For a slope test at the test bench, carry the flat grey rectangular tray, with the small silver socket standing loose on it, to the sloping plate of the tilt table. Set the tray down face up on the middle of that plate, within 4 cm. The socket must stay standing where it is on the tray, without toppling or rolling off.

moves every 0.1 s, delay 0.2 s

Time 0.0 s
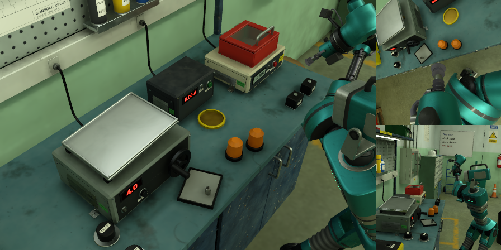C543 R588652486443578526568526569040e645652526

hold
R500504502498500500500
R501509506496500501500
R502519513491500501500
R502532519484500501500e499544529
R501536520483500501500e501550527
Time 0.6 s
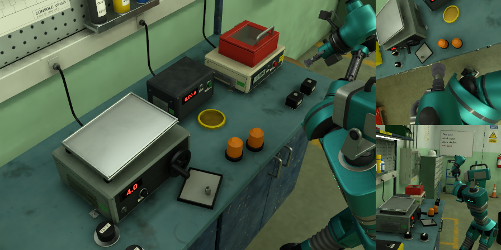C543 R588655488442578523567530567040e644655529

R500531515486499500500e492546524
R498527511488499500500e480543523
R497526512488500500500e473544520
R495528511488500499500e484543512
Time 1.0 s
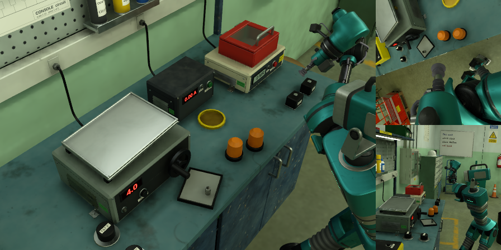C543 R588670496441581501566548558040e639680543

R490531507489499498500e510539502
R487534504488498497500e528532492
R481535498488498495500e519521493
R471535489491497493500
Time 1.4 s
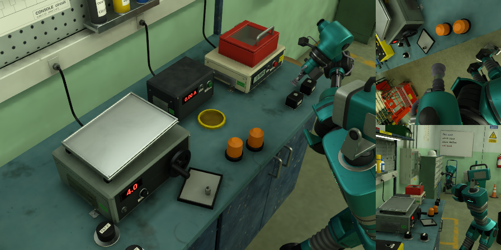C543 R585682499442581487566555551040e637694546

R461531479496497492500
R455526470500497491500e433480516
R452522465504499491500e398486512
R451520463508501492500e381498497
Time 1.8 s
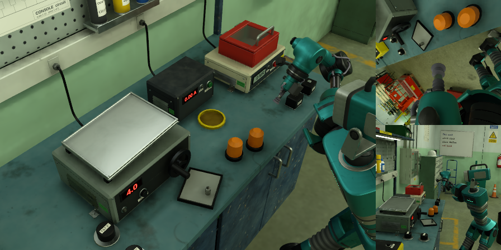C543 R571696493452585477570553548040e636696546

R452520463509502494500e388504480
R453524464509503495500e408506468
R455531468507503496500
R459538473503503495500
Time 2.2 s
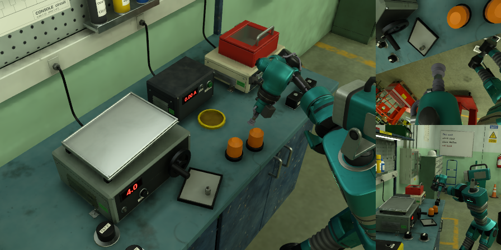C543 R548707475464592489577537553040e581695542

R465543479499502495500
R473543486497502496500
R482536492497502498500
R489525495498501499500
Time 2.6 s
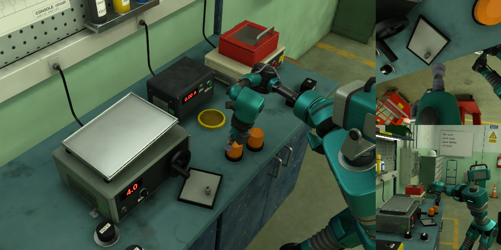C543 R533723466470595491580530551040e569700534

R495515498
R498506500499501500500
hold
hold
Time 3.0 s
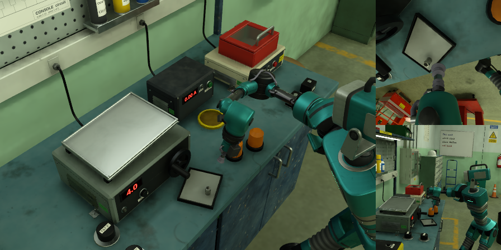C543 R529732464471595489582530549040e567705533

R498509499
R496519499500500499500
R496522499501500498500
R497522499501500497500
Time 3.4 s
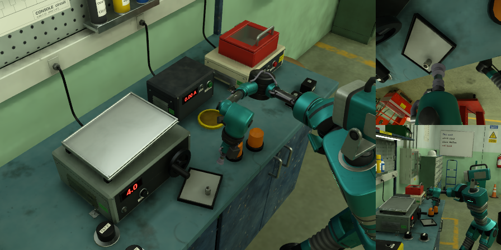C543 R528736464472595489582530549040e568707533

R497521499501500497500
R497521499501500498460e498503497
R497521499e499504498
R497520500
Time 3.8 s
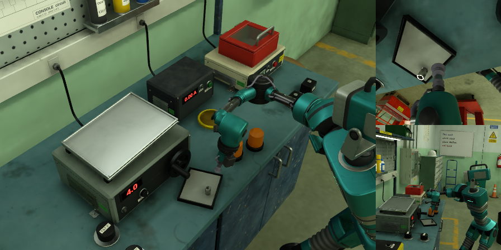C543 R527746464476597491583526549040e567710531

R497516499500500499500
R496511498
R494509498
R493507498
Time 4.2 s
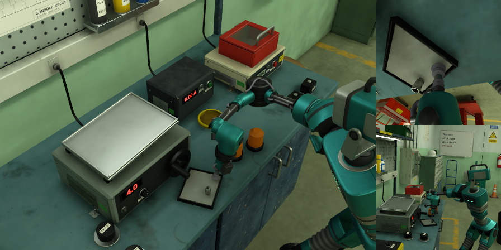C543 R526752463477597491583525549000e567712531

R495504498
R498502499
R500499500501500499500
R501496500501500498500
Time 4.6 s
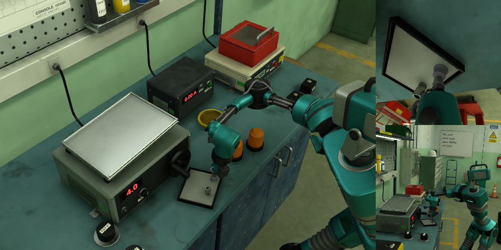C543 R524755463477597491584524549000e565714529

R503494499
R505493497
R505493497
R505493497
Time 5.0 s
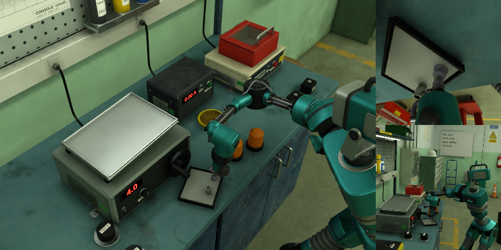C543 R525753462479598492584522549000e565713529

R504495498
hold
hold
hold
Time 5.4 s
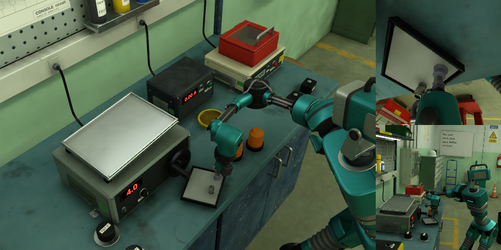C543 R526751461479598492584522549000e564713529

R503495499
R507489497
R513479493
R518470490499500501500
R518461488
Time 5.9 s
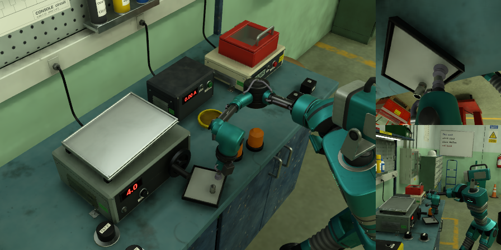C543 R529748460479598492584522549000e564711528

R516456488499501500500
R507454490499502500500e486480487
R496455493499503501500e488476489
R483456498499505501500e491470491
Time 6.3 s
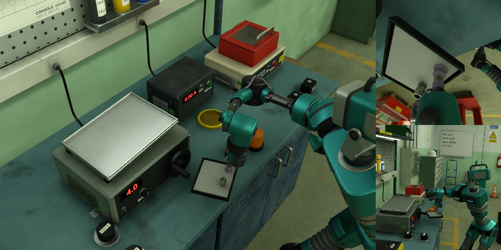C543 R536731455479597492584523549000e559705524

R473457503499506501500e494468492
R466460507499507501500e497467493
R462463510499508501500e498468492
R460467513500509501500e497474491
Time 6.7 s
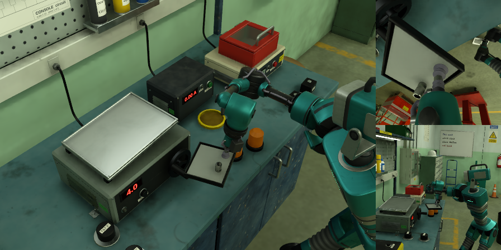C543 R529714455478597492587523543000e556695521

R458472515500509501500
R455477517500508501500
R454480518501508501500e495480484
R453485520502508501500e493481481
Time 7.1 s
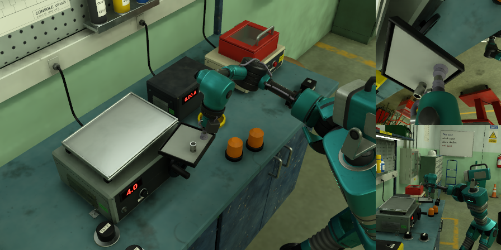C543 R509698461478597495593522530000e553682515

R452490521502508502500e489489477
R451500521502508501500e487492473
R452508520503507501500
R459512517503505501500
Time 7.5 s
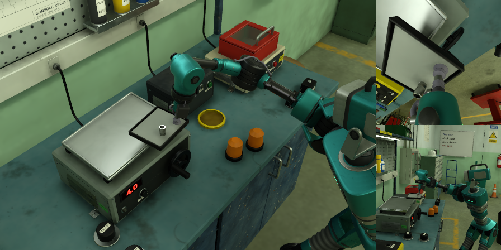C543 R488692470479598500596521519000e549676505

R466516514502503501500
R475517510
R483516507
R489513505501500501500
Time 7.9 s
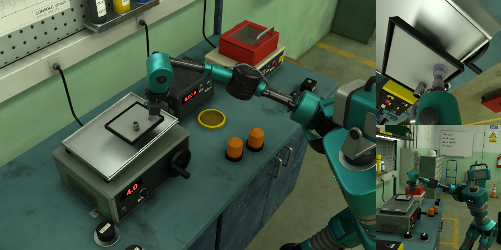C543 R471698477480598504597519513000e544676491

R492511503
R495509501
R498507500
R499504500
